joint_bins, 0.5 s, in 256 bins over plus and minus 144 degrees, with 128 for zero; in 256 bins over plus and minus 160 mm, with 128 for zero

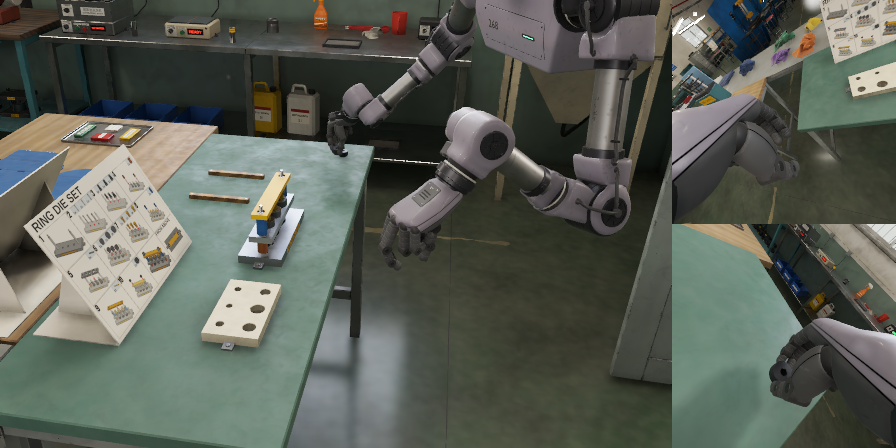R joints -32 46 72 3 -44 106, 180 -707 73, 0 -1 -100, 10 -100 1, 25, tips 15 27 124, 22 67 125, 5 67 125, -11 40 60, -27 38 55. L joints -1 13 129 11 -91 8, 438 311 314, 0 0 -100, -100 0 0, 36, tips 15 -21 124, 23 -72 125, 5 -72 126, -11 -40 66, -27 -37 59. Torso joints 673. Base. Camera 873 1113 869, -31 -82 -48, -94 35 2

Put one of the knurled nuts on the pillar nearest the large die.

125 131 145 126 122 122 27 128 128 128 128 128 128 128 128 128 128 129 126 128 129 125 128 128 128 128 128 128 96 128 128 128 128 128 128 128 128 128 128 128 128 128 128 128 128 128 128 128
